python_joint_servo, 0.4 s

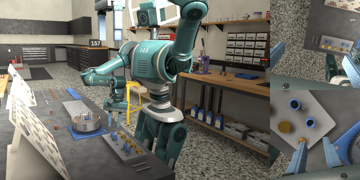R joints 68 -3 -90 102 63 -98 42, 303 99 951, 11 -2 -99, 87 -48 11, 30. L joints -22 137 35 67 130 -108 8, 435 408 1361, 0 0 -100, 0 -100 0, 110. Torso joints 476. Base. Camera 655 997 1355, -45 -86 -23, -89 46 1
right.servo_j([1.185, -0.059, -1.570, 1.779, 1.098, -1.719, 0.736])
right.gripper.move(0.030)
left.servo_j([-0.386, 2.397, 0.612, 1.176, 2.265, -1.886, 0.136])
left.gripper.move(0.110)
torso.move(0.476)
base.move(0.000, 0.000, 0.000)

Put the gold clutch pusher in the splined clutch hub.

right.servo_j([1.128, -0.061, -1.558, 1.763, 1.136, -1.687, 0.732])
